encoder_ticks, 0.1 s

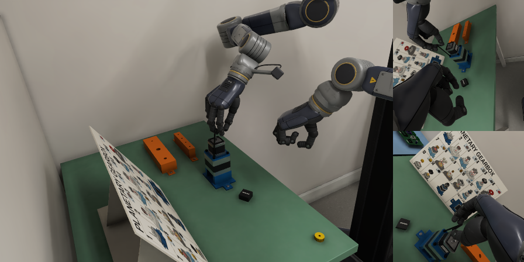R joints 52 75 -97 118 36 -69 54, 476 -136 195, 12 -7 -99, 95 30 10, 14, tips 12 32 125, 23 59 126, 6 62 126, -10 40 66, -22 39 60. L joints 42 72 -101 123 51 -59 32, 359 16 171, 0 0 -100, -57 82 0, 7, tips 17 -32 106, 18 -63 108, 7 -43 74, -10 -40 66, -21 -39 59. Torso joints 635. Base. Camera 845 539 607, -35 -81 -47, -90 44 -9
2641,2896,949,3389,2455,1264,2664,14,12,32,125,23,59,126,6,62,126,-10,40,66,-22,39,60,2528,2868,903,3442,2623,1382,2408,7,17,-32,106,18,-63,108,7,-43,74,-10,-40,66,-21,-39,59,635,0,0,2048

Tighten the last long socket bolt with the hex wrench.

2525,2872,972,3360,2384,1070,2860,0,17,37,124,23,59,126,6,57,125,-10,40,66,-21,39,59,2528,2868,903,3442,2623,1382,2408,7,17,-32,106,18,-62,108,7,-43,74,-10,-40,66,-21,-39,58,635,0,0,2048
